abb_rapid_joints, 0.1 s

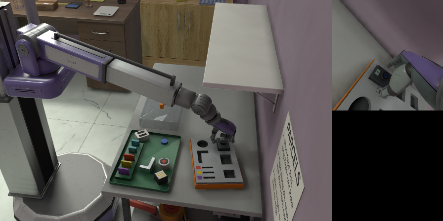R joints 15 80 273 21 -48 -35, 874 -163 63, 0 0 -100, 98 18 0, 39, tips 15 6 122, 15 86 123, 7 34 77, -8 29 69, -17 31 61. Torso joints 650. Base. Camera 768 -1238 997, -10 80 -59, 99 13 0
MoveAbsJ [15.5,80.4,273.4,20.8,-47.9,-35.2], vmax, fine, tool0;
g_MoveTo 39.1;
Set_thumb [15.2,5.6,122.2];
Set_index [15.3,85.6,122.7];
Set_middle [6.8,33.7,77.1];
Set_ring [-7.7,29.4,69.4];
Set_little [-17.3,30.8,61.0];
Set_torso [650.4];
Set_base [0.0,0.0,0.0];

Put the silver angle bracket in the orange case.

MoveAbsJ [17.2,81.6,262.4,24.8,-51.9,-43.1], vmax, fine, tool0;
g_MoveTo 52.8;
Set_thumb [15.2,-4.4,122.2];
Set_index [15.3,96.6,120.7];
Set_middle [5.8,35.7,85.2];
Set_ring [-8.7,29.4,74.4];
Set_little [-17.3,30.7,64.0];
